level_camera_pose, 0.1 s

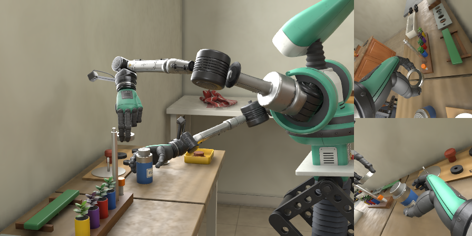R -105 449 1470, -25 25 -94, -97 -1 25, 74, tips 15 3 124, 21 91 125, 4 92 125, -12 93 122, -27 93 108. L -160 316 1338, 0 100 1, -19 -1 98, 55, tips 15 -12 124, 24 -81 125, 7 -82 125, -10 -43 56, -22 -41 51. Base. Camera 1364, 0 19 98, 100 0 0
R474612618475525406403499525074t500500500i500500500m500500500r500500500l500500500 L460579585500600501481499598055t500500500i500500500m500500500r500500500l500500500 B500500500

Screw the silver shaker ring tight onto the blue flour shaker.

R473614614475525407403499526067t500504500i500498500m500499500r500498500l500499500 L460579585500600501481499598040t500488499i499505500m500506499l501501501
